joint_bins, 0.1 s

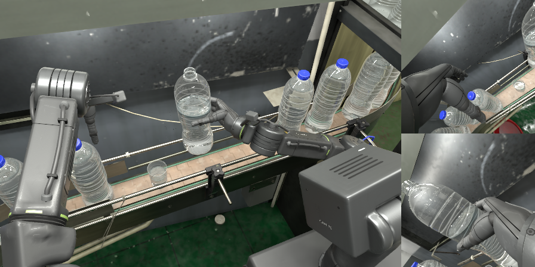R joints 62 26 -60 119 6 -53 149, 544 76 1194, 31 95 2, 95 -31 -4, 75, tips 4 0 105, 18 88 104, 2 86 105, -11 88 102, -24 89 85. L joints -6 134 28 92 123 -68 22, 487 330 1312, 0 0 -100, -100 0 0, 81, tips 13 10 103, 18 -89 104, 3 -90 105, -11 -90 102, -24 -88 86. Torso joints 724. Camera -32 289 1842, 59 -24 -77, -37 -93 0

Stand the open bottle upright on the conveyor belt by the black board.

126 128 128 128 126 129 129 187 128 128 128 128 128 128 128 128 128 128 128 128 128 128 128 128 128 128 128 128 128 128 255 128 128 128 128 128 128 128 128 128 128 128 128 128 128 128 128
